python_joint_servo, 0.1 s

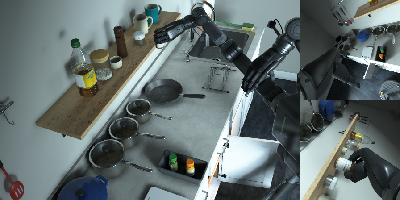R joints -33 116 86 66 79 -75 -64, 466 -592 612, 55 -71 -44, 79 61 0, 36, tips 15 22 124, 20 73 125, 4 73 125, -13 69 121, -28 70 109. L joints 163 -3 -94 35 -64 115 -137, 301 -4 687, 0 0 -100, -100 0 0, 96, tips 15 12 123, 21 -106 124, 4 -106 125, -13 -107 122, -28 -104 102. Torso joints 368. Camera 909 758 1439, -19 -73 -65, -94 33 -10
right.servo_j([-0.573, 2.024, 1.502, 1.153, 1.381, -1.310, -1.116])
right.gripper.move(0.036)
right.move_thumb(0.015, 0.022, 0.124)
right.move_index(0.020, 0.073, 0.125)
right.move_middle(0.004, 0.073, 0.125)
right.move_ring(-0.013, 0.069, 0.121)
right.move_little(-0.028, 0.070, 0.109)
left.servo_j([2.838, -0.055, -1.637, 0.607, -1.113, 2.008, -2.395])
left.gripper.move(0.096)
left.move_thumb(0.015, 0.012, 0.123)
left.move_index(0.021, -0.106, 0.124)
left.move_middle(0.004, -0.106, 0.125)
left.move_ring(-0.013, -0.107, 0.122)
left.move_little(-0.028, -0.104, 0.102)
torso.move(0.368)

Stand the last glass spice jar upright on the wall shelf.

right.servo_j([-0.591, 2.036, 1.497, 1.095, 1.395, -1.280, -1.158])
right.gripper.move(0.022)
right.move_thumb(0.013, 0.049, 0.116)
right.move_index(0.021, 0.057, 0.121)
right.move_middle(0.004, 0.063, 0.122)
right.move_ring(-0.012, 0.066, 0.120)
right.move_little(-0.028, 0.068, 0.109)
left.servo_j([2.838, -0.056, -1.637, 0.606, -1.113, 2.008, -2.395])
